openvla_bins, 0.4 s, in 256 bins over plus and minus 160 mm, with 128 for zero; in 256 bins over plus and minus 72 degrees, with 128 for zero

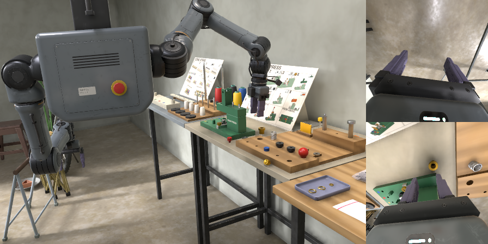R 327 -43 1479, 0 95 32, 32 30 -90, 46. L -538 213 1628, 7 96 26, -98 12 -16, 94. Base. Camera 1268, -7 -96 -26

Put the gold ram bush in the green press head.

142 157 128 122 100 114 124 128 128 128 128 128 128 255 128 128 128
